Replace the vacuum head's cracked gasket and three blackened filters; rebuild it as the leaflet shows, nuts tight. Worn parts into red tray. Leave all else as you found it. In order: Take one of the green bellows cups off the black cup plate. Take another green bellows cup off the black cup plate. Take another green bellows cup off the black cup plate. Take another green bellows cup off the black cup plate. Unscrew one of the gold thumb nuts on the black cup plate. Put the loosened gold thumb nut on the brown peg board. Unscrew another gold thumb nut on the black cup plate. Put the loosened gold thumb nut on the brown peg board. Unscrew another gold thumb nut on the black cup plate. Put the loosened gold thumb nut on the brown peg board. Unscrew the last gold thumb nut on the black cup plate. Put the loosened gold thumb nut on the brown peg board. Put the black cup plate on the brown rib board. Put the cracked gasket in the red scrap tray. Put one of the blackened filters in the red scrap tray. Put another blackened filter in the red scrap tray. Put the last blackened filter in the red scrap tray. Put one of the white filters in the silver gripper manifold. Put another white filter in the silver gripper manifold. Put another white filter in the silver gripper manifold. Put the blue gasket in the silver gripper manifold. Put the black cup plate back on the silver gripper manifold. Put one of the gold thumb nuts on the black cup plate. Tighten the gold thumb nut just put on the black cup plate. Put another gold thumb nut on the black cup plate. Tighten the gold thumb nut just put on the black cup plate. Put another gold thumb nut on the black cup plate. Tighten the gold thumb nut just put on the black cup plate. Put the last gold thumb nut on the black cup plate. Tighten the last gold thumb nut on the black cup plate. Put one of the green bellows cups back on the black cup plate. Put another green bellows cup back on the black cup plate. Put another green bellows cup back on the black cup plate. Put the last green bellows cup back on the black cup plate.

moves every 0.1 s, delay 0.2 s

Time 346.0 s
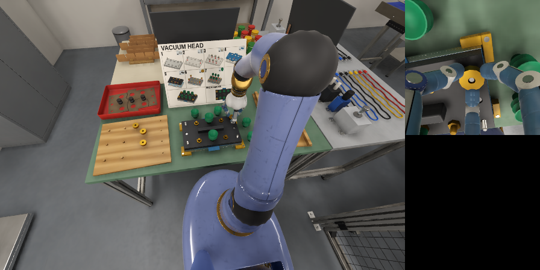C557 R536645368500600499570500429023t500481646i516509646m482510646e533536301 E491557

R499499500500532500500
R499499500500511500500
hold
Ri486490492m512488492
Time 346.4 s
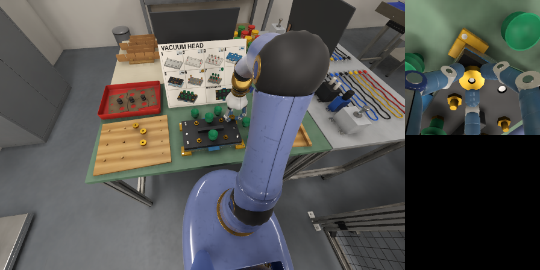C557 R536645368500600499516500401023t500481646i516510646m482510646e531536301 E491557

Rt500510496i490493495m509491495
R500499500500498500500t500504498i496497498m503497498
R500499500500496500500t500499500i500501500m500501500
R499499500500492500500t500499500i501501500m499501500
R499500500500484500500t500498500i501501500m499501500
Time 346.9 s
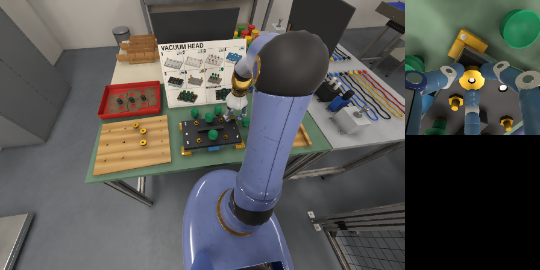C557 R536645368500600499517500402024t500480647i517510646m481511646e531536301 E491557

R500500500500466500500t500498500i502500500m498501500
R500500500500449499500t500496500i503501499m497502500
R500500500500442499500m499501500
R500500500500441500500m499500500
